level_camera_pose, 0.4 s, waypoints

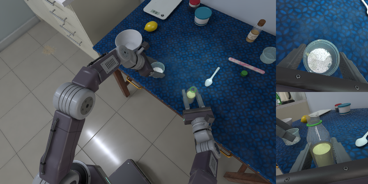R 148 717 310, -10 17 98, 99 0 10, 43. L 11 725 450, 57 79 23, 37 0 -93, 76. Camera 774, -11 91 41, 99 12 0
R537679328490517598599500510043 L503681362557579523537500407076

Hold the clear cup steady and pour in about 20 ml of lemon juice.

L508684350561579507513499401075
